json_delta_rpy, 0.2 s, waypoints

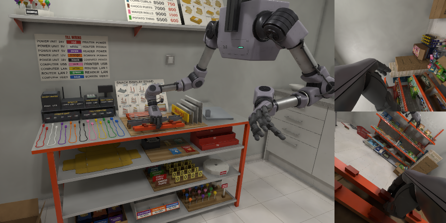R 349 -350 38, 0 0 -100, -1 100 0, 13, tips 15 30 124, 21 58 125, 5 58 125, -12 41 57, -27 39 52. L 235 436 275, 5 86 -51, -98 -6 -21, 96, tips 15 12 123, 26 -105 124, 5 -106 125, -16 -106 122, -40 -102 103. Base. Camera 804 922 555, -36 -88 -29, -93 37 2

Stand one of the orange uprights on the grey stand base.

{"right": {"position": {"x": -0.1, "y": -5.3, "z": 41.6}, "rotation": {"roll": 0.0, "pitch": -0.1, "yaw": 0.0}, "grip": 0.00, "thumb": {"thumb_x": 6.2, "thumb_y": 42.1, "thumb_z": -22.0}, "index": {"index_x": -2.0, "index_y": -23.2, "index_z": -10.8}, "middle": {"middle_x": 0.0, "middle_y": -21.6, "middle_z": -12.3}, "ring": {"ring_x": 0.0, "ring_y": 0.6, "ring_z": -1.4}, "little": {"little_x": 0.1, "little_y": 0.6, "little_z": -1.3}}, "left": {"position": {"x": 0.2, "y": 0.1, "z": -0.5}, "rotation": {"roll": -0.4, "pitch": 0.0, "yaw": -0.2}}, "base": {"forward": 0.0, "left": 0.1, "turn_left": 0.0}}
